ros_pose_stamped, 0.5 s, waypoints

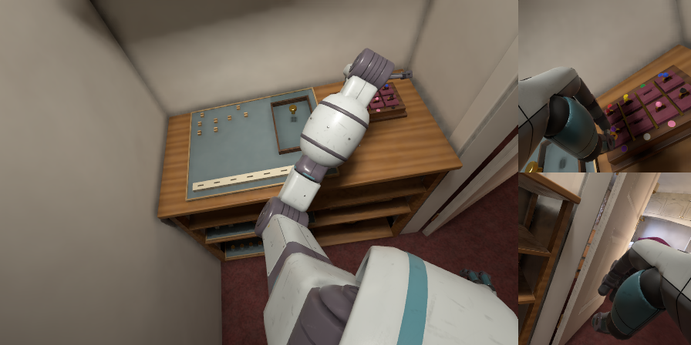R 428 -70 623, 56 12 -82, 83 -17 53, 30, tips 21 33 154, 30 83 155, 6 83 154. L 758 434 932, 7 6 -100, -81 -58 -9, 0, tips 22 -42 153, 25 -70 155, 9 -55 79. Base. Camera 61 249 1604, 38 40 -83, 51 -84 -18
right_pose: {position: {x: 0.4281, y: -0.0695, z: 0.6234}, orientation: {x: 0.719, y: 0.628, z: 0.262, w: 0.142}}
right_gripper: {position: 0.0297}
right_thumb: {thumb_x: 0.0210, thumb_y: 0.0331, thumb_z: 0.1537}
right_index: {index_x: 0.0297, index_y: 0.0835, index_z: 0.1550}
right_middle: {middle_x: 0.0059, middle_y: 0.0829, middle_z: 0.1543}
left_pose: {position: {x: 0.7582, y: 0.4336, z: 0.9315}, orientation: {x: -0.888, y: 0.458, z: -0.016, w: 0.041}}
left_gripper: {position: 0.0000}
left_thumb: {thumb_x: 0.0215, thumb_y: -0.0424, thumb_z: 0.1532}
left_index: {index_x: 0.0245, index_y: -0.0702, index_z: 0.1549}
left_middle: {middle_x: 0.0087, middle_y: -0.0551, middle_z: 0.0795}
base: {forward: 0.0000, left: 0.0000, turn_left: 0.000}

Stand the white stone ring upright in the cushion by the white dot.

right_pose: {position: {x: 0.4282, y: -0.0697, z: 0.6235}, orientation: {x: 0.719, y: 0.628, z: 0.263, w: 0.142}}
right_thumb: {thumb_x: 0.0209, thumb_y: 0.0331, thumb_z: 0.1538}
right_index: {index_x: 0.0297, index_y: 0.0831, index_z: 0.1546}
right_middle: {middle_x: 0.0059, middle_y: 0.0830, middle_z: 0.1543}
left_pose: {position: {x: 0.8150, y: 0.4179, z: 0.8904}, orientation: {x: -0.886, y: 0.461, z: -0.019, w: 0.043}}
left_thumb: {thumb_x: 0.0225, thumb_y: -0.0503, thumb_z: 0.1512}
left_index: {index_x: 0.0256, index_y: -0.0628, index_z: 0.1527}
left_middle: {middle_x: 0.0087, middle_y: -0.0551, middle_z: 0.0793}
base: {forward: 0.0001, left: 0.0000, turn_left: 0.000}
